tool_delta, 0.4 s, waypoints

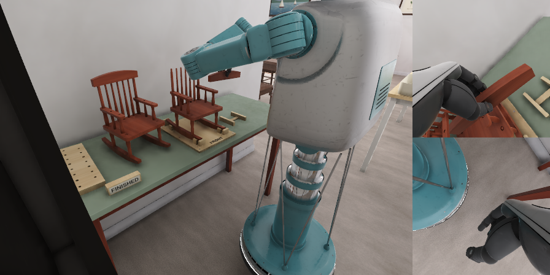R 613 802 969, 50 75 -45, -56 67 50, 24, tips 15 19 124, 16 74 126, 6 43 74. L 90 248 1073, -2 100 -1, 64 0 -77, 10, tips 15 -33 124, 24 -58 125, 6 -58 125. Base. Camera 1260, 0 49 87, 100 0 0

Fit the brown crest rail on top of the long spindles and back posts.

R500500500500500500501t500499500i500501500m500500500 L428462460500502502490t503473489i497515494m500512494 B500500500
